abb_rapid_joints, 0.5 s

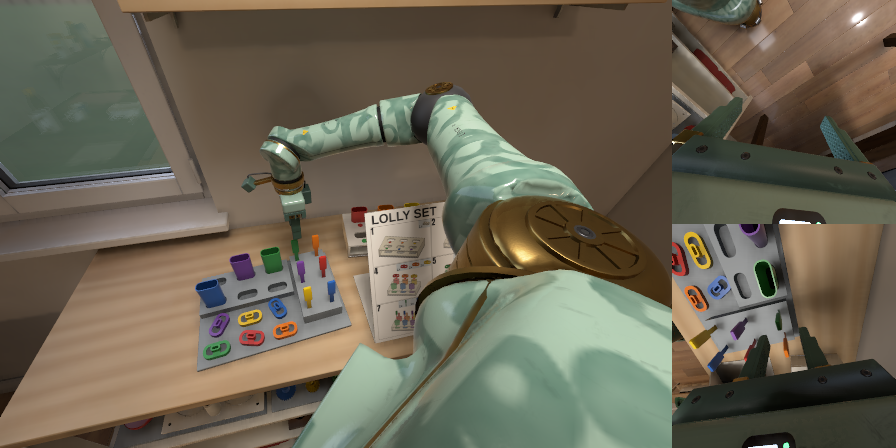R joints 99 64 -111 93 -114 85 -48, 470 -403 954, 0 0 -100, 79 -61 0, 42. L joints 10 71 -37 105 83 -78 51, 323 430 799, 0 0 -100, 0 100 0, 110. Torso joints 373. Base. Head -54 43. Camera 102 -67 1416, 43 -60 -68, -81 -58 0
T_ROB_R: MoveAbsJ [98.9,63.6,-111.5,92.9,-113.9,85.3,-48.4], vmax, fine, tool0;
T_ROB_R: g_MoveTo 41.8;
T_ROB_L: MoveAbsJ [9.6,71.1,-37.1,105.3,82.8,-78.0,50.8], vmax, fine, tool0;
T_ROB_L: g_MoveTo 110.0;
Set_torso [373.1];
Set_base [0.0,0.0,0.0];
Set_head [-54.2,42.7];

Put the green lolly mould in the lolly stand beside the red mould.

T_ROB_R: MoveAbsJ [93.7,52.2,-109.2,86.9,-113.4,82.2,-41.8], vmax, fine, tool0;
T_ROB_L: MoveAbsJ [9.5,71.1,-37.1,105.3,82.8,-77.9,50.8], vmax, fine, tool0;
Set_base [0.0,-0.1,0.0];
